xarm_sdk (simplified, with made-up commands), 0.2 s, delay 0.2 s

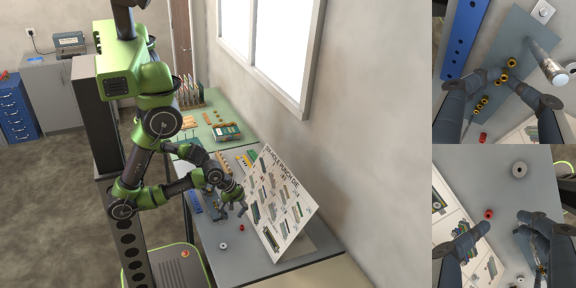R 305 -256 938, 0 0 -100, -94 33 0, 38, tips 0 -28 146, 12 26 146, -12 28 147. L 286 -11 864, -1 -12 -99, 90 44 -7, 15, tips 0 11 146, 12 -11 144, -12 -32 146. Base. Camera -26 -1121 1935, 24 78 -57, 95 -31 -2
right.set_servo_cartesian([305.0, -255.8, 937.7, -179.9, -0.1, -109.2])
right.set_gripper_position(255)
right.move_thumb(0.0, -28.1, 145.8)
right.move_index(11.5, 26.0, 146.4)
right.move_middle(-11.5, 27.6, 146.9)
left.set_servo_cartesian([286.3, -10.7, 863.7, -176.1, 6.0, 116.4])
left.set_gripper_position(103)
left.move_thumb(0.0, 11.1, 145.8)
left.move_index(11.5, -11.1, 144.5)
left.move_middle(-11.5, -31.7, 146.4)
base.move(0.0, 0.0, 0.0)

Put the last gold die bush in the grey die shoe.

right.set_servo_cartesian([305.1, -256.1, 937.6, -180.0, -0.1, -109.2])
right.set_gripper_position(258)
right.move_thumb(0.0, -28.8, 145.7)
right.move_index(11.5, 25.8, 146.2)
right.move_middle(-11.5, 27.5, 146.9)
left.set_servo_cartesian([285.8, -10.8, 860.2, -177.1, 3.2, 116.1])
left.set_gripper_position(1)
left.move_thumb(0.0, 7.5, 144.5)
left.move_index(11.5, -6.7, 142.5)
left.move_middle(-11.5, -31.1, 146.4)
base.move(0.2, -0.1, 0.0)
